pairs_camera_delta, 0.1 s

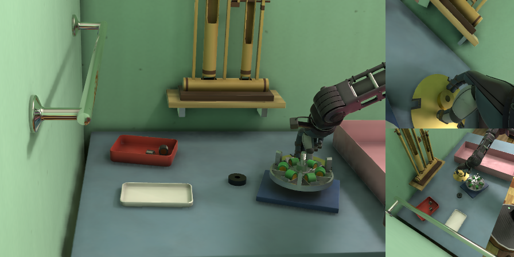R 270 77 1387, -4 93 36, -10 -36 93, 46, tips 13 10 104, 20 70 105, 5 69 105, -9 34 56, -18 33 50. Base. Camera 1373, 4 -93 -36

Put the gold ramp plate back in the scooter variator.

position x=+0 y=+0 z=+0 grip=-5 thumb thumb_x=+0 thumb_y=+2 thumb_z=+0 index index_x=+0 index_y=-1 index_z=+0 middle middle_x=+0 middle_y=-2 middle_z=+0 ring ring_x=+0 ring_y=-1 ring_z=+0 little little_x=+1 little_y=+0 little_z=+0 | base forward=+0 left=+0 turn_left=+0.0
